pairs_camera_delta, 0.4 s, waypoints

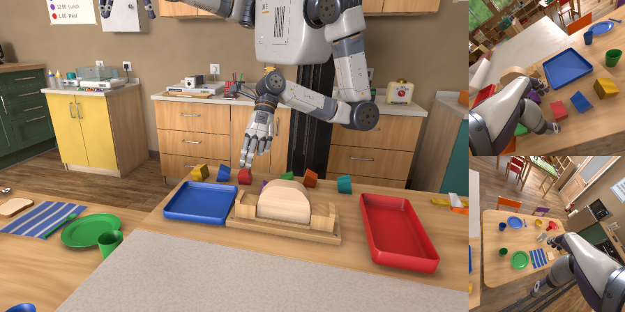R -275 -376 756, 0 92 38, -84 20 -50, 96, tips 15 -12 123, 21 106 124, 4 106 125, -13 107 122, -28 104 102. L 39 5 830, -17 90 41, 18 -38 91, 74, tips 15 -2 124, 23 -91 125, 6 -91 126, -10 -40 66, -22 -39 59. Base. Camera 400, 0 -92 -38

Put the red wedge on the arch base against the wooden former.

R: position x=+0 y=+0 z=+0 | L: position x=-1 y=+9 z=+4 rotation rx=+0.1 ry=+0.0 rz=+0.0 grip=-2 thumb thumb_x=+0 thumb_y=-3 thumb_z=+0 index index_x=+0 index_y=+2 index_z=+0 middle middle_x=+0 middle_y=+3 middle_z=+0 ring ring_x=+0 ring_y=+0 ring_z=+0 little little_x=+0 little_y=+0 little_z=+0 | base forward=+0 left=+0 turn_left=+0.0
